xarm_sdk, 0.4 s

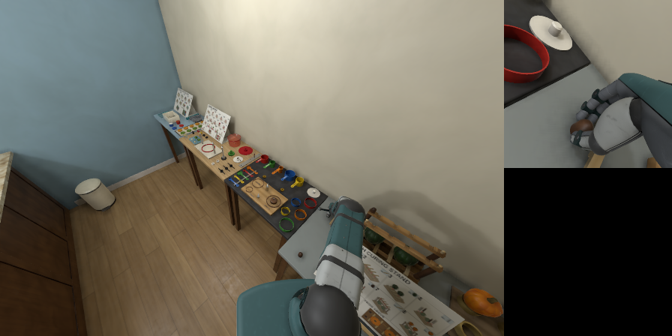R 605 -402 22, 0 0 -100, 79 -61 1, 16, tips 16 31 125, 24 60 125, 6 64 125. Base. Camera 23 167 1033, 73 -6 -68, -8 -100 0
arm.set_servo_cartesian([605.4, -401.5, 22.0, 179.7, -0.1, 52.3])
arm.set_gripper_position(146)
arm.move_thumb(15.9, 30.7, 124.6)
arm.move_index(23.9, 60.3, 125.0)
arm.move_middle(6.3, 64.1, 125.4)
base.move(0.0, 0.0, 0.0)

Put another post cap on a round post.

arm.set_servo_cartesian([604.4, -401.4, 35.2, 179.7, -0.2, 52.4])
arm.set_gripper_position(11)
arm.move_thumb(15.9, 43.9, 120.4)
arm.move_index(23.0, 56.0, 123.7)
arm.move_middle(6.3, 55.1, 122.5)
base.move(0.1, 0.0, 0.0)
